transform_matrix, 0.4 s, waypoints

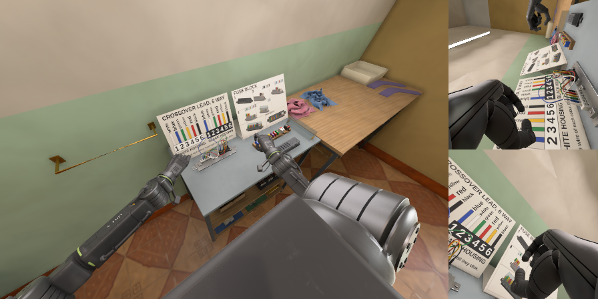R 435 -444 169, 68 -19 -71, 68 -20 70, 6, tips 14 26 90, 15 53 92, 5 36 62, -8 33 56, -18 33 50. L 525 -106 173, 72 -29 -63, -9 86 -50, 6, tips 15 -26 90, 15 -53 92, 5 -37 62, -8 -34 56, -18 -33 49. Base. Head -34 50. Camera 116 -44 700, 53 -36 -77, -56 -83 0
right matrix: 0.275 0.681 0.679 0.435 0.961 -0.201 -0.188 -0.444 0.009 0.705 -0.710 0.169; gripper: 0.006; thumb: 0.014 0.026 0.090; index: 0.015 0.053 0.092; middle: 0.005 0.036 0.062; ring: -0.008 0.033 0.056; little: -0.018 0.033 0.050
left matrix: -0.687 -0.090 0.721 0.525 -0.415 0.863 -0.288 -0.106 -0.596 -0.497 -0.631 0.173; gripper: 0.006; thumb: 0.015 -0.026 0.090; index: 0.015 -0.053 0.092; middle: 0.005 -0.037 0.062; ring: -0.008 -0.034 0.056; little: -0.018 -0.033 0.049
base: 0.000 0.000 0.000
head: -0.594 0.873

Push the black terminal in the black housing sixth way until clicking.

right matrix: 0.279 0.680 0.678 0.434 0.960 -0.197 -0.197 -0.444 -0.001 0.707 -0.708 0.167; thumb: 0.015 0.026 0.090; index: 0.014 0.053 0.092; ring: -0.008 0.033 0.055; little: -0.018 0.033 0.049
left matrix: -0.687 -0.090 0.721 0.525 -0.415 0.863 -0.288 -0.107 -0.596 -0.497 -0.631 0.173; gripper: 0.007; thumb: 0.015 -0.026 0.091; little: -0.018 -0.034 0.049
head: -0.592 0.873
